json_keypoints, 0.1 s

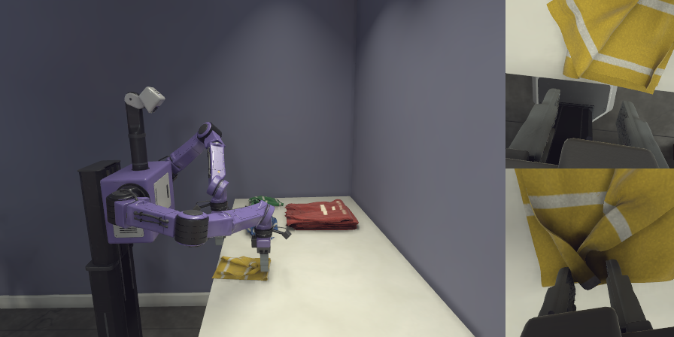R 531 -128 834, 0 0 -100, 5 100 0, 33. L 360 -50 912, 0 -1 -100, -7 -100 1, 59. Base. Camera 528 -1280 1456, -2 98 -21, 100 2 -3
{"right": {"points": [530.7, -128.0, 953.6, 529.5, -155.0, 833.6, 532.1, -101.6, 833.5]}, "left": {"points": [359.4, -48.7, 1032.0, 356.8, -88.9, 912.3, 362.3, -10.6, 911.7]}, "base": [0.0, 0.0, 0.000]}

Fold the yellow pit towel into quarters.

{"right": {"points": [530.3, -130.4, 958.9, 528.9, -160.2, 839.0, 531.8, -101.3, 838.8]}, "left": {"points": [364.4, -45.2, 1030.8, 360.9, -86.2, 911.5, 367.8, -8.0, 910.2]}, "base": [0.1, 0.0, 0.000]}
